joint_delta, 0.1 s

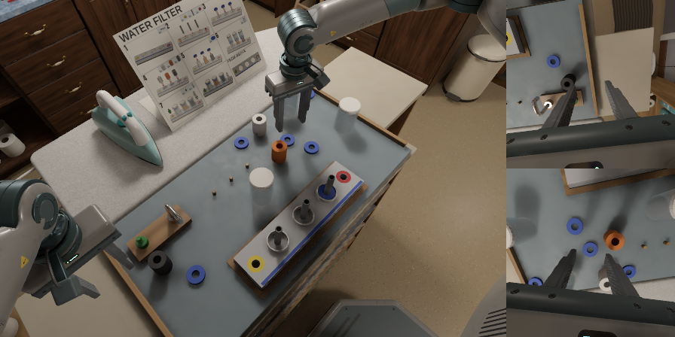R joints 101 31 -110 92 -81 76 -103, 651 -168 104, -1 0 -100, 32 95 0, 58. L joints 111 56 -111 100 -80 85 -138, 601 376 177, 0 0 -100, 0 100 0, 58. Torso joints 745. Base. Camera 304 285 738, 41 -37 -83, -70 -71 -3

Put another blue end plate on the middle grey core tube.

R470493483485473466500500 L502500501500502502500500 T498 B500500500
